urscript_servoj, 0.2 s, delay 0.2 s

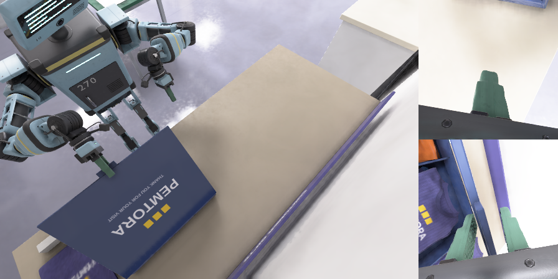R joints 102 30 -68 90 46 -82 -36, 657 -166 1226, 78 -1 -62, 62 1 78, 33. L joints 95 50 -68 123 68 -97 -23, 471 215 1122, 47 0 -88, -88 0 -47, 0. Torso joints 496. Base. Camera 1058 -13 1850, -37 25 -89, 66 75 -6
servoj([1.7804, 0.5279, -1.1886, 1.5737, 0.8035, -1.4384, -0.6306]) # right
rq_move(180) # right
servoj([1.6582, 0.8656, -1.1818, 2.1453, 1.1817, -1.6867, -0.3932]) # left
rq_move(255) # left
set_torso([0.496])
set_base([0.000, 0.000, 0.0000])

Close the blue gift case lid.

servoj([1.7860, 0.4769, -1.1904, 1.4389, 0.7966, -1.3767, -0.6922]) # right
servoj([1.6574, 0.8652, -1.1822, 2.1431, 1.1813, -1.6854, -0.3948]) # left
rq_move(248) # left
set_base([-0.027, 0.000, 0.0000])
